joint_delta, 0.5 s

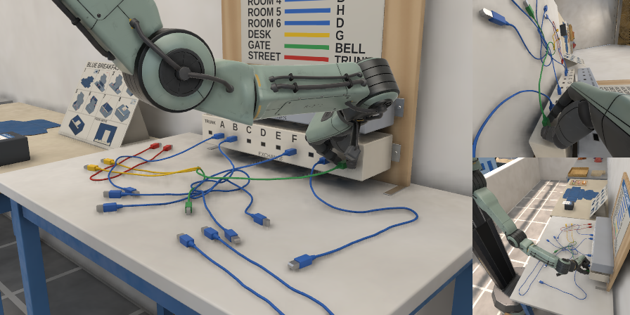R joints 7 33 56 54 -73 -136, 776 85 79, 66 18 -73, -26 97 1, 4, tips 22 39 149, 21 70 151, 8 54 76, -13 51 67. Torso joints 757. Base. Camera 50 -609 366, 53 80 -27, 83 -56 -2

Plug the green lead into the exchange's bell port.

R502485521505504504511t498494499i499510498m500499507r500497509 B500500500
